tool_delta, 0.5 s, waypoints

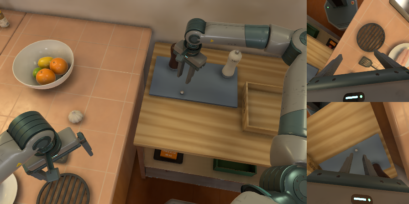R 142 854 604, -4 100 -4, -70 0 71, 38. L -251 730 190, 0 100 0, -83 0 -56, 128. Base. Camera 988, 1 87 49, 100 -1 0

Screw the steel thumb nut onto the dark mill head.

R499490600501494468500 L500500500500500500500 B500500500
